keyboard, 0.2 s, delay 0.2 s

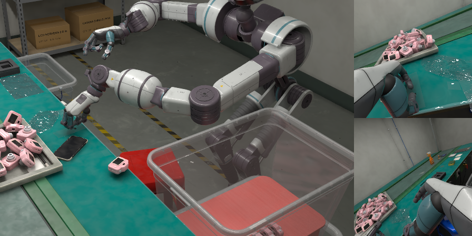R -318 889 1952, -27 55 -79, -95 0 33, 46, tips 21 13 154, 22 103 155, 8 54 93. L -373 1101 1684, -13 99 10, 66 1 75, 3, tips 24 -41 133, 27 -75 135, 9 -54 93. Camera 1114, 3 52 85, 100 -5 0

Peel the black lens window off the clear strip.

L> f2 x1
